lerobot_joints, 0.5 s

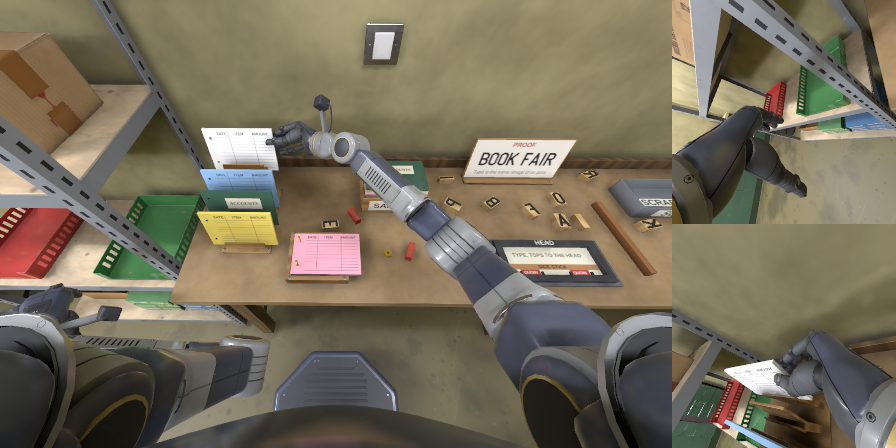R joints 0 56 -50 54 74 -28 53, 655 173 207, -4 97 -25, 98 0 -17, 1, tips 15 38 124, 21 54 126, 4 54 125, -13 53 123, -28 51 109. L joints -14 13 98 122 14 -80 -60, 227 544 85, -7 34 -94, -85 -51 -13, 96, tips 15 12 123, 21 -106 124, 4 -106 125, -13 -107 122, -28 -104 102. Torso joints 599. Base. Head 0 56. Camera 105 1 628, 56 0 -83, 0 -100 0
{"right_j1.pos": 0.2, "right_j2.pos": 56.1, "right_j3.pos": -50.4, "right_j4.pos": 53.5, "right_j5.pos": 74.2, "right_j6.pos": -27.8, "right_j7.pos": 53.3, "right_grip.pos": 1, "right_thumb_x.pos": 15.2, "right_thumb_y.pos": 37.7, "right_thumb_z.pos": 124.3, "right_index_x.pos": 20.7, "right_index_y.pos": 54.1, "right_index_z.pos": 125.9, "right_middle_x.pos": 4.2, "right_middle_y.pos": 54.2, "right_middle_z.pos": 124.9, "right_ring_x.pos": -13.0, "right_ring_y.pos": 53.1, "right_ring_z.pos": 122.6, "right_little_x.pos": -27.9, "right_little_y.pos": 51.1, "right_little_z.pos": 109.2, "left_j1.pos": -14.0, "left_j2.pos": 13.0, "left_j3.pos": 97.5, "left_j4.pos": 121.6, "left_j5.pos": 13.7, "left_j6.pos": -80.0, "left_j7.pos": -60.0, "left_grip.pos": 100, "left_thumb_x.pos": 15.1, "left_thumb_y.pos": 12.0, "left_thumb_z.pos": 123.1, "left_index_x.pos": 21.1, "left_index_y.pos": -105.7, "left_index_z.pos": 124.2, "left_middle_x.pos": 4.0, "left_middle_y.pos": -106.2, "left_middle_z.pos": 125.3, "left_ring_x.pos": -12.5, "left_ring_y.pos": -106.9, "left_ring_z.pos": 121.5, "left_little_x.pos": -28.1, "left_little_y.pos": -104.4, "left_little_z.pos": 102.2, "t1.pos": 599.0, "forward.pos": 0.0, "left.pos": 0.0, "turn_left.pos": 0.0, "pan.pos": 0.1, "tilt.pos": 56.0}

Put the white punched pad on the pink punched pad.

{"right_j1.pos": 3.5, "right_j2.pos": 59.1, "right_j3.pos": -50.2, "right_j4.pos": 57.1, "right_j5.pos": 72.8, "right_j6.pos": -32.5, "right_j7.pos": 57.5, "right_grip.pos": 0, "right_thumb_x.pos": 19.1, "right_thumb_y.pos": 71.5, "right_thumb_z.pos": 107.7, "right_index_x.pos": 19.6, "right_index_y.pos": 35.5, "right_index_z.pos": 117.3, "right_middle_x.pos": 4.4, "right_middle_y.pos": 46.0, "right_middle_z.pos": 120.9, "right_ring_x.pos": -11.7, "right_ring_y.pos": 45.0, "right_ring_z.pos": 119.2, "right_little_x.pos": -27.8, "right_little_y.pos": 51.0, "right_little_z.pos": 109.2, "left_j1.pos": -13.9, "left_j2.pos": 13.0, "left_j3.pos": 97.4, "left_j4.pos": 121.8, "left_j5.pos": 13.8, "left_j6.pos": -80.2, "left_j7.pos": -60.0, "left_grip.pos": 100, "left_thumb_x.pos": 15.1, "left_thumb_y.pos": 12.0, "left_thumb_z.pos": 123.1, "left_index_x.pos": 21.1, "left_index_y.pos": -105.6, "left_index_z.pos": 124.2, "left_middle_x.pos": 4.0, "left_middle_y.pos": -106.2, "left_middle_z.pos": 125.3, "left_ring_x.pos": -12.5, "left_ring_y.pos": -106.9, "left_ring_z.pos": 121.5, "left_little_x.pos": -28.1, "left_little_y.pos": -104.4, "left_little_z.pos": 102.2, "t1.pos": 598.6, "forward.pos": 0.0, "left.pos": 0.0, "turn_left.pos": 0.0, "pan.pos": 0.1, "tilt.pos": 56.0}
